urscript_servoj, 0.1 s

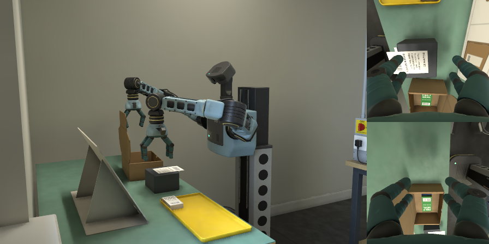R joints 120 40 -96 81 -69 107 43, 499 -213 212, -1 1 -100, -100 0 1, 62, tips 19 -39 131, 19 39 131, -19 39 131, -19 -39 131. L joints 123 52 -109 90 -70 97 40, 497 275 147, 0 -1 -100, 100 5 0, 88, tips 19 52 131, 19 -52 131, -19 -52 131, -19 52 131. Torso joints 536. Base. Camera 815 1548 456, -32 -94 -13, -95 32 -1
servoj([2.0935, 0.6994, -1.6683, 1.4146, -1.2003, 1.8658, 0.7539]) # right
rq_move(114) # right
set_thumb([0.019, -0.039, 0.131]) # right
set_index([0.019, 0.039, 0.131]) # right
set_middle([-0.019, 0.039, 0.131]) # right
set_ring([-0.019, -0.039, 0.131]) # right
servoj([2.1479, 0.8995, -1.9060, 1.5756, -1.2193, 1.6876, 0.6925]) # left
rq_move(54) # left
set_thumb([0.019, 0.052, 0.131]) # left
set_index([0.019, -0.052, 0.131]) # left
set_middle([-0.019, -0.052, 0.131]) # left
set_ring([-0.019, 0.052, 0.131]) # left
set_torso([0.536])
set_base([0.000, 0.000, 0.0000])

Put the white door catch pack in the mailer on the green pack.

rq_move(113) # right
set_index([0.019, 0.040, 0.131]) # right
set_ring([-0.019, -0.040, 0.131]) # right
servoj([2.1501, 1.0290, -1.9242, 1.5387, -1.2897, 1.7274, 0.5477]) # left
rq_move(53) # left
set_index([0.019, -0.053, 0.131]) # left
set_base([0.000, 0.000, 0.0002])
